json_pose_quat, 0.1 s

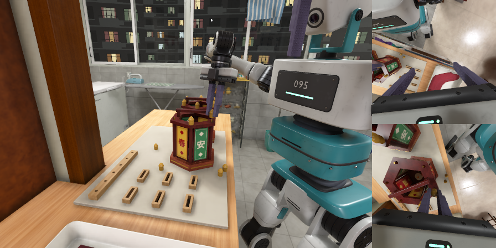R 344 -186 239, 15 9 -98, -53 85 0, 20. L 330 200 455, 0 0 -100, 0 100 0, 128. Base. Camera 645 440 442, -28 -90 -34, -95 30 1
{"right": {"position": [0.344, -0.186, 0.239], "rotation": [0.085, -0.275, 0.957, 0.023], "gripper": 0.020}, "left": {"position": [0.330, 0.200, 0.455], "rotation": [0.000, -0.001, 1.000, 0.000], "gripper": 0.128}, "base": [0.000, 0.000, 0.000]}

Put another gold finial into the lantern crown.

{"right": {"position": [0.344, -0.186, 0.237], "gripper": 0.000}}
